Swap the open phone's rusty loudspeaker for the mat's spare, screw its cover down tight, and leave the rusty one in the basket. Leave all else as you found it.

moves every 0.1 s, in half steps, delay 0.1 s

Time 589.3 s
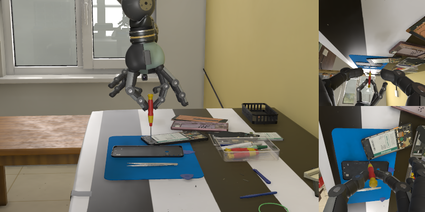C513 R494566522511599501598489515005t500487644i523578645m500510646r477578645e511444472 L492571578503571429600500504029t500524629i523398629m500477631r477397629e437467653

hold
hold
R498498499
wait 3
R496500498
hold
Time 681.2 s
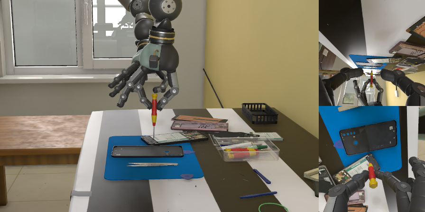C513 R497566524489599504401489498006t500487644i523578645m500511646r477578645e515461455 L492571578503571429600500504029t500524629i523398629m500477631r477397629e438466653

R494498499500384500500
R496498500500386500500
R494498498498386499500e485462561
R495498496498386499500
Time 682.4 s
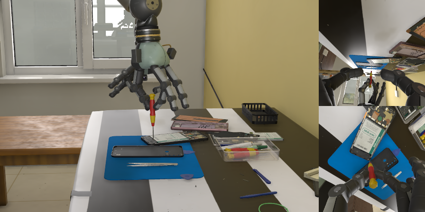C513 R496565523508599492592489462006t500487644i523578645m500511646r477578645e511449474 L492571579503571429600500504029t500524629i523398629m500477631r477397629e438466653

R501500494499388502500
R500498496499424502500
R499498497500470500500
hold
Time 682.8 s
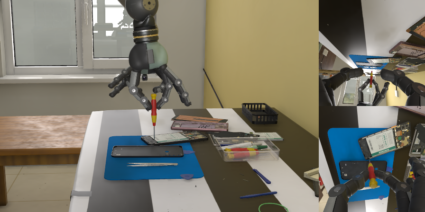C513 R496566522511599497598490515006t500487644i523578645m500511646r477578645e511445474 L492571579503571429600500504029t500524629i523398629m500477631r477397629e438466653

hold
R498504499
R498510499
R497512497
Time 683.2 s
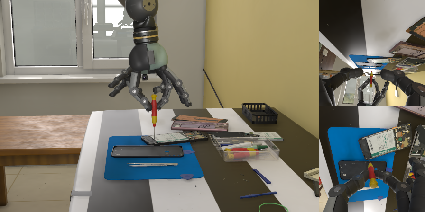C513 R496566522511599497598490516006t500487644i523578645m500511646r477578645e511445474 L492571579503571429600500504029t500524629i523398629m500477631r477397629e438466653

R499508497
R499504497
hold
hold
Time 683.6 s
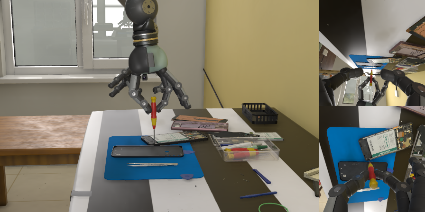C513 R496568522511599497598489516006t500488644i523578645m500511646r477578645e511446474 L492571579503571429600500504029t500524629i523398629m500477631r477397629e438466653

hold
R498504499500548500500
R497504501501596498500
R497504503503616499500
R497504501503618499500
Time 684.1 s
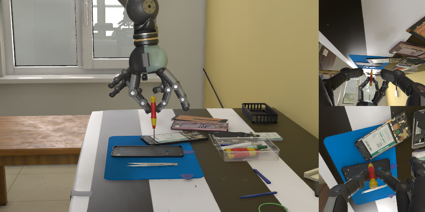C513 R496568523510599494598489482005t500488644i523578645m500511646r477578645e511449475 L492571578503571429600500504029t500524629i523398629m500477631r477397629e438466653

R497504501500618500500
R497504501500618500500
R498504499500618500500
R500504500501616498500e504526480
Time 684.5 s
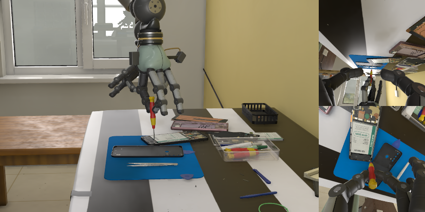C513 R495568523501599489549490413006t500488644i523578645m500511646r477578645e512457472 L492571578503571429600500504029t500524629i523398629m500477631r477397629e438466653

R502504501501616498500e503512482
R503502499501618498500
R501504498502616501500
R502504496502618501500e505520463
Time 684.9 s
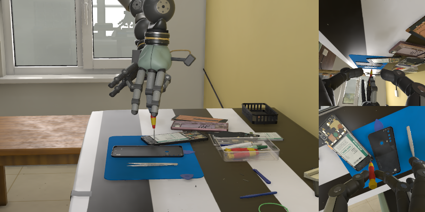C513 R496568524493599492466490406005t500488644i523578645m500511646r477578645e513462466 L492571579503571429600500504029t500524629i523398629m500477631r477397629e438466653

R502502496501618498500e504510465
R502504496501616498500
R500504496500618500500
R501504494500616500500
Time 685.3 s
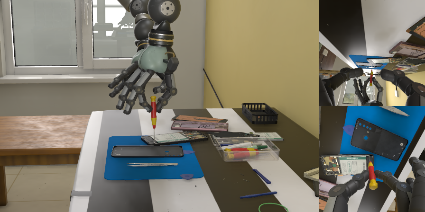C513 R496568524489599501407490465005t500488644i523578645m500511646r477578645e514466457 L492571579503571429600500504029t500524629i523398629m500477631r477397629e438466653

R501504494502618501500
R499504493503618499500e493534465
R499504493501618498500
R498504495500616500500
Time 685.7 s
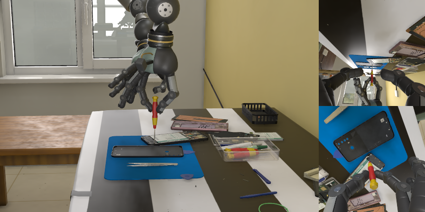C513 R497568523493599509413490549005t500488644i523578645m500511646r477578645e513474448 L492571578503571429600500504029t500524629i523398629m500477631r477397629e438466653

R495504496502614501500
R496504494501608498500e497512501
R496504494501608498500e503492514
R495504496500606500500e502496520
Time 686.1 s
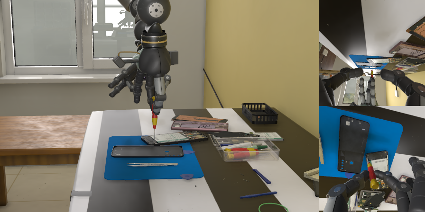C513 R497568523502599511478490597005t500488644i523578645m500511646r477578645e512479446 L492571578503571429600500504029t500524629i523398629m500477631r477397629e438466653

R495500496500578500500e504488521
R497494497500536500500e506478511
R499492497500482500500e509452508
R500492500500426500500e511440500
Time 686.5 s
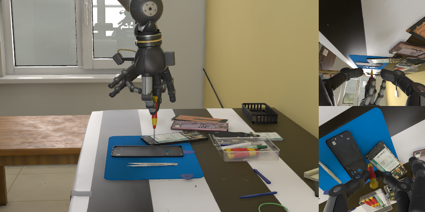C513 R497567522507599508532490594006t500488644i523578645m500511646r477578645e513475450 L492571579503571429600500504029t500524629i523398629m500477631r477397629e438466653

R502492501500394500500e507454494
R500496500499386502500e503468497
R500498500499386502500e502486496
R501498503500390500500
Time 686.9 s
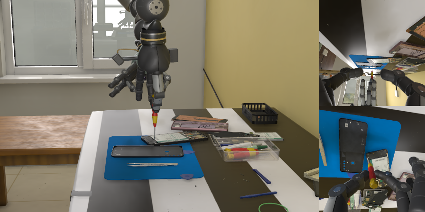C513 R497566523499599511455490589006t500488644i523578645m500511646r477578645e515465450 L492571578503571429600500504029t500524629i523398629m500477631r477397629e438466653

R498498504500388500500
R497498503499388502500
R497498501499386502500e501466539
R497498501500386500500
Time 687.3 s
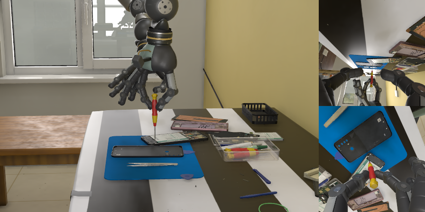C513 R497566524492599507407490536006t500488644i523578645m500511646r477578645e515461453 L492571578503571429600500504029t500524629i523398629m500477631r477397629e438466653

R496498500500384500500
R496498500500386500500e493460551
R496498498500384500500
R496498498500384500500
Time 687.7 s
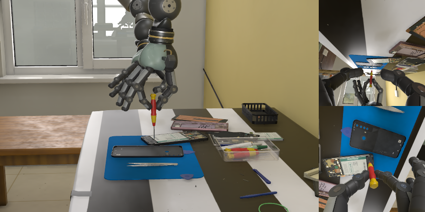C513 R496566524489599499412490454006t500488644i523578645m500511646r477578645e514453463 L492571579503571429600500504029t500524629i523398629m500477631r477397629e438466653

R495498496499384502500
R495498496500386500500e486476542
R495498496500386500500e489492530
R495498496500384500500e495502517
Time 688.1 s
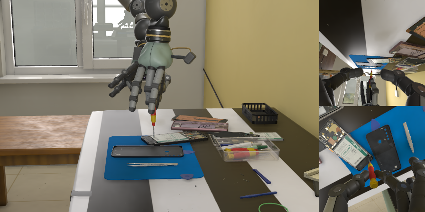C513 R496566524493599491478490403006t500488644i523578645m500511646r477578645e511446474 L492571579503571429600500504029t500524629i523398629m500477631r477397629e438466653

R498498495500386500500e499506508
R496498494499384502500e502512501
R498500495497384501500e505524493
R500498496500386500500e507522483
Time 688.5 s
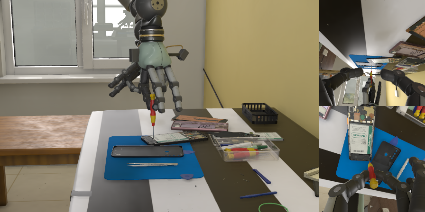C513 R495566523502599490560490421006t500488644i523578645m500511646r477578645e510447476 L492571578503571429600500504029t500524629i523398629m500477631r477397629e438466653

R500498496500386500500
R500498496499384502500
R499498497497412501500
R499498497500458500500
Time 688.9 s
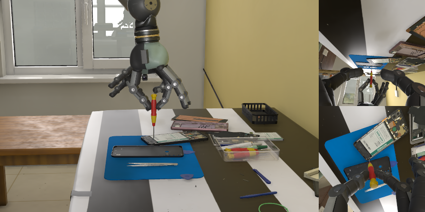C513 R496566522509599495599490494006t500488644i523578645m500511646r477578645e511446474 L492571578503571429600500504029t500524629i523398629m500477631r477397629e438466653

R499500497
hold
R499498497500500500500
hold
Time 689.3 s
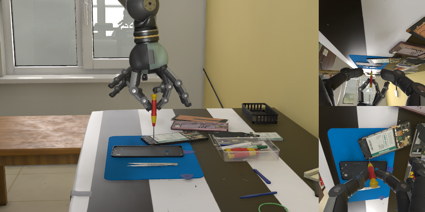C513 R496566522510599497599490513006t500488644i523578645m500511646r477578645e511445474 L492571579503571429600500504029t500524629i523398629m500477631r477397629e438466653

hold
R499504497
R502510496
R502510496
R501508498
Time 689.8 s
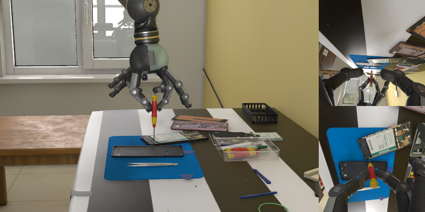C513 R497567522510599497599490513006t500488644i523578645m500511646r477578645e511446474 L492571579503571429600500504029t500524629i523398629m500477631r477397629e438466653

hold
hold
R497504497500540500500
R494504498500582500500
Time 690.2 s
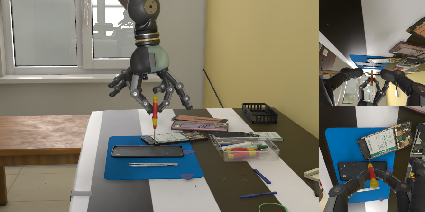C513 R497568522510599497599490513006t500488644i523578645m500511646r477578645e511446474 L492571579503571429600500504029t500524629i523398629m500477631r477397629e438466653

R494504499501598498500
R494504499501600498500
R494504498500600500500
R496504498502600501500
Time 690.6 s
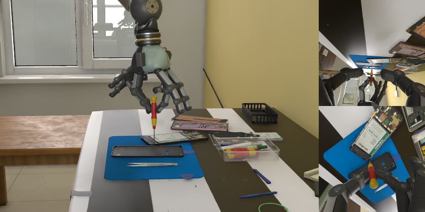C513 R496568522505599490581490442005t500488644i523578645m500511646r477578645e512454472 L492571579503571429600500504029t500524629i523398629m500477631r477397629e438466653

R498502499501602498500
R496502498501594498500
R496498500500558500500
R498492499500516500500
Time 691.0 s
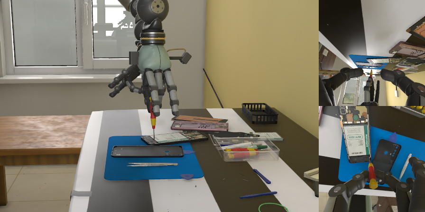C513 R496568522498599489526490404006t500488644i523578645m500511646r477578645e513459469 L492571578503571429600500504029t500524629i523398629m500477631r477397629e438466653

R498490499500464500500
R497490497500422500500
R498494495499406502500
R500496496497404501500
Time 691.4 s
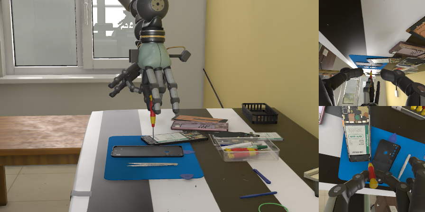C513 R496566522501599489549490414006t500488644i523578645m500511646r477578645e513456470 L492571579503571429600500504029t500524629i523398629m500477631r477397629e438466653

R502498496498404499500
R502498496500404500500
R499498497499404502500
R501498498500410500500
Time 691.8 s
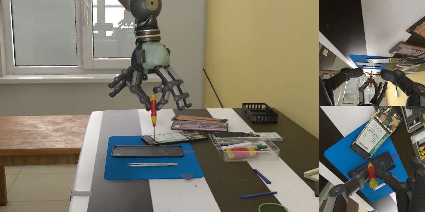C513 R496566522508599492594490469006t500488644i523578645m500511646r477578645e512450473 L492571579503571429600500504029t500524629i523398629m500477631r477397629e438466653

R501498498500444500500
R499498497500480500500
hold
R499500497500500500500
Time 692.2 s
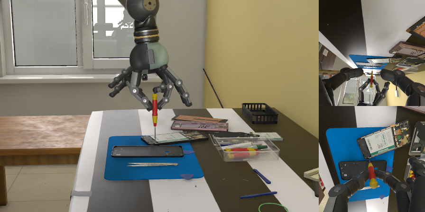C513 R496566522511599496599490512006t500488644i523578645m500511646r477578645e511446473 L492571579503571429600500504029t500524629i523398629m500477631r477397629e438466653

hold
hold
R504496506500546500500
R512494514501592498500
R516496520501608498500
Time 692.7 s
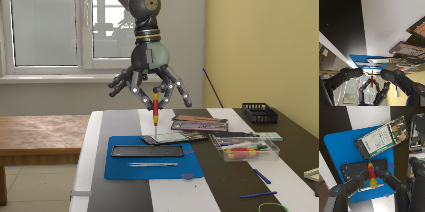C513 R497566523510599493599490489006t500488644i523578645m500511646r477578645e511447474 L492571578503571429600500504029t500524629i523398629m500477631r477397629e438466653

R521496522503608499500
R526496526503608499500
R529496528501610498500
R529498530500610500500
